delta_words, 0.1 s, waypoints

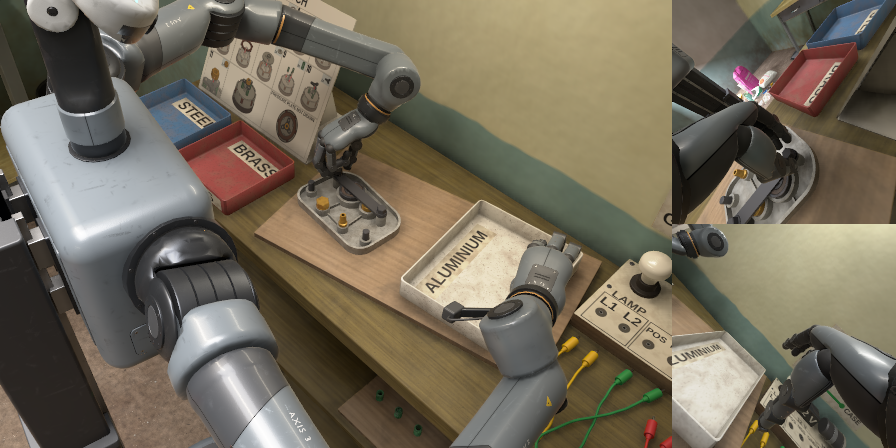R 307 774 633, 31 85 42, 37 -52 77, 96, tips 17 -13 122, 29 106 123, 6 107 125, -18 107 121. L 20 898 1030, -1 100 0, 94 1 33, 24, tips 17 -27 124, 25 -67 125, 6 -67 125, -13 -40 66. Camera 969, 1 72 70, 100 -2 0

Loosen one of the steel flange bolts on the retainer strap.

R right 0t500500500i500500500m500500500r500500500 L right 2 up 3 cw 26 open 1t500500500i500498500m500500500r500500500
